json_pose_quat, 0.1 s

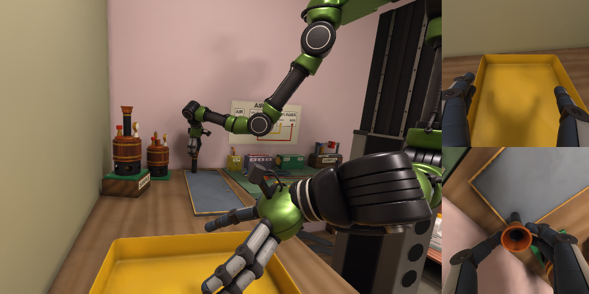R 479 -576 116, 2 2 -100, 54 84 3, 32, tips 0 -25 144, 12 24 146, -12 25 146. L 564 269 150, 81 -12 -57, -16 -99 -3, 126, tips 0 75 145, 12 -74 147, -12 -74 147. Base. Camera 640 551 361, -25 -95 -18, -97 25 6
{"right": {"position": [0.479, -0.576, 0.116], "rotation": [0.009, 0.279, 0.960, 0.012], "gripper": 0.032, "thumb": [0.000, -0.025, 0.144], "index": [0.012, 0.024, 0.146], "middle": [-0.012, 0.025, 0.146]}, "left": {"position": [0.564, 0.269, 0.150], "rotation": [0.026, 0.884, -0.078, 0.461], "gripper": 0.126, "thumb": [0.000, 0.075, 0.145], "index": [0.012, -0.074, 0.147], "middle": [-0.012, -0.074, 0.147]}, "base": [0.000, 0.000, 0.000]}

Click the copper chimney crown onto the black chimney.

{"right": {"position": [0.479, -0.575, 0.101], "rotation": [0.007, 0.279, 0.960, 0.014], "gripper": 0.012, "thumb": [0.000, 0.004, 0.132], "index": [0.012, -0.002, 0.136], "middle": [-0.012, -0.001, 0.136]}, "left": {"position": [0.565, 0.268, 0.149], "rotation": [0.025, 0.884, -0.078, 0.460]}}
